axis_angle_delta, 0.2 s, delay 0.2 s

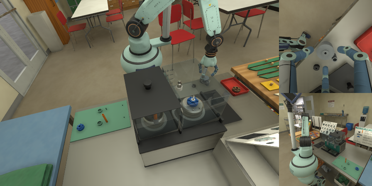R 211 381 780, 0 0 -100, 98 21 0, 73, tips 0 -44 146, 39 22 147, -39 22 146. Base. Camera 868 -132 1418, -71 5 -70, 21 97 -15

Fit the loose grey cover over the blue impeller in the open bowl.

position: 0.0 0.1 -2.7; rotation: 0.92 -0.39 -0.01 0.4; gripper: 7.3; thumb: 0.0 0.0 0.0; index: 0.1 0.0 0.0; middle: -0.1 0.1 0.0
base: 0.0 0.0 0.0
